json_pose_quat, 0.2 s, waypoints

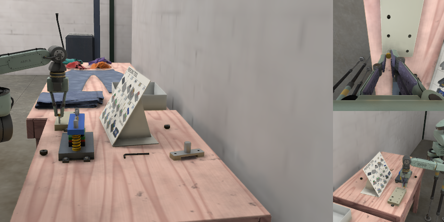R 560 357 79, 0 0 -100, 92 -39 0, 12. Base. Camera 48 -1152 497, 56 79 -25, 82 -57 4
{"arm": {"position": [0.560, 0.357, 0.079], "rotation": [0.001, 0.834, 0.552, -0.001], "gripper": 0.012}, "base": [0.000, 0.000, 0.000]}

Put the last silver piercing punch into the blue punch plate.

{"arm": {"position": [0.560, 0.355, 0.102], "rotation": [0.000, 0.833, 0.553, -0.001], "gripper": 0.008}}
